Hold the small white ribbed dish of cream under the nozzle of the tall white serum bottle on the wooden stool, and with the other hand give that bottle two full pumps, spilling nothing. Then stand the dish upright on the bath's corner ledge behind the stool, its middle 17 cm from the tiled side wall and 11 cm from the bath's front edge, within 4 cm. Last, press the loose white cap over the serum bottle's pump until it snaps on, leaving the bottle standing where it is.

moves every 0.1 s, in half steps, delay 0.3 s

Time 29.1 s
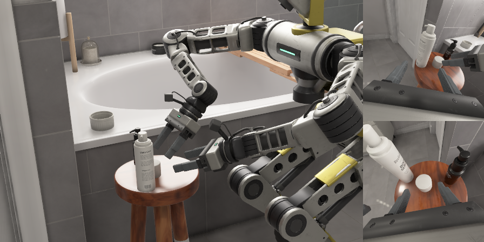C522 R481668612438571467453500588072e496607696 L496660579412535533535500594078e580605510

R472542485
R472540483
R472534485
R476526488
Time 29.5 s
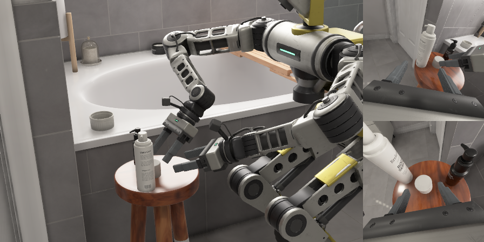C522 R478672611438571467454500589072e496609695 L496660579412535533535500594078e580605510

R486516493
hold
hold
R501498502500500500492
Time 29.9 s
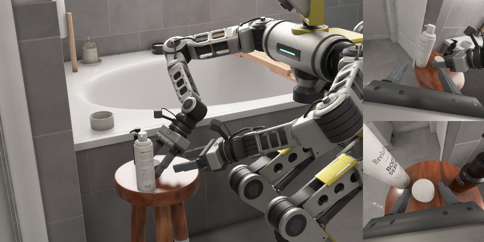C522 R473680608438571467453500589072e496613692 L496660579412535533535500594078e580605510

hold
R500500500
hold
R500500500500500500474
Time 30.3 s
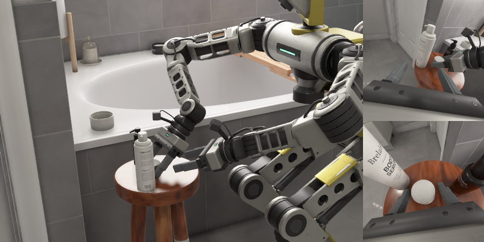C522 R472680608438571467453500588067e496613691 L496660579412535533535500594078e580605510

hold
hold
hold
hold
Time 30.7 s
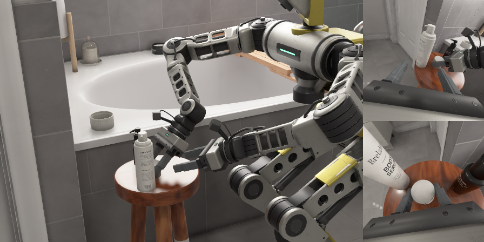C522 R472680608438571467453500588050e496613691 L496660579412535533535500594078e580605510

hold
R500496500
R502476504
R501452508 L496502502
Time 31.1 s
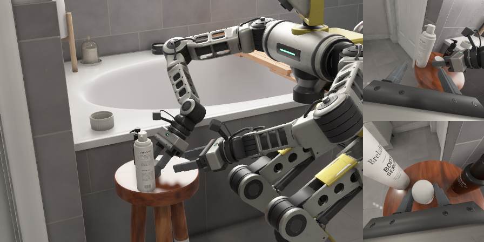C522 R472680608438571467453500588047e496613691 L496660579412535533535500594078e580605510

R501428508 L481506508
R501412508 L463514515500500500496
R500404504 L444522521
R500402500 L430528524e440522539
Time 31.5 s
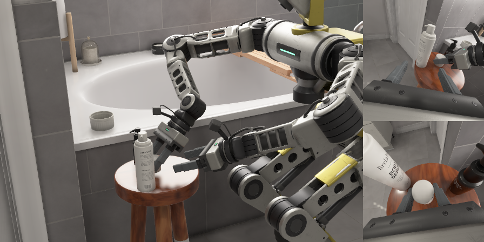C522 R472675609438571467453500588047e496610693 L496660579412535533535500594078e580606510

R500402500e501442508 L427528528e440522544
R499404498 L433526527500500500497e450522542
R497410486503502501500 L446522520e459518538
R495424472504504500500 L457516516
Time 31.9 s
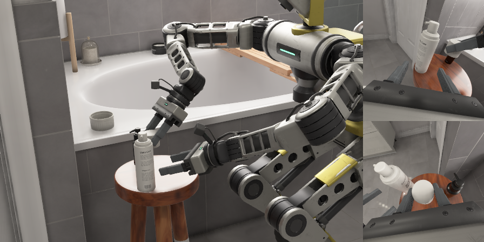C522 R472654610438571467453500588047e495599697 L484665584412534533535500594074e570609516

R491454452508510499500 L464514513
R488488438511516500500 L472512511500500500489
R488506429512516502500 L483506507
R489510431512514502500 L494502502500500500478
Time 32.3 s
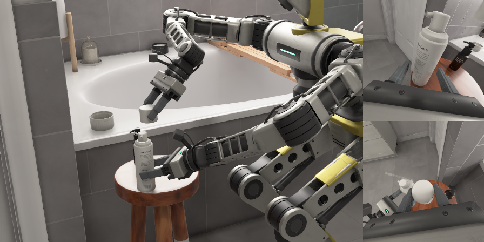C522 R472635607437571469455499589047e496588695 L471670588412534533535500594071e561614524

R492510443511512500500
R495508457506510500500
R496504476503504501500
hold
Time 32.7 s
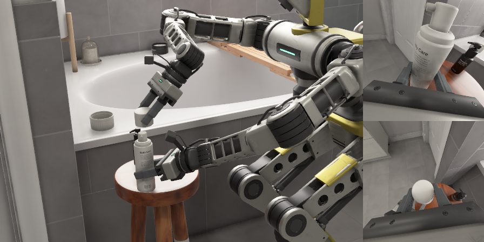C522 R469634592434573483465491593047e495585672 L467671590412534533536500593051e559616527

R498500501500500500500
hold
R500502500
R499516498506500500500
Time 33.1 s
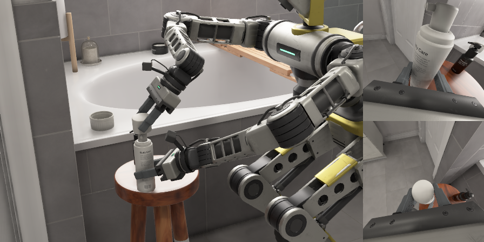C522 R469635586434574488469487594047e496586664 L467671590412534533535500594052e559616527

R498530496511500500500
R499532498508500499500
R500528500
R500520500
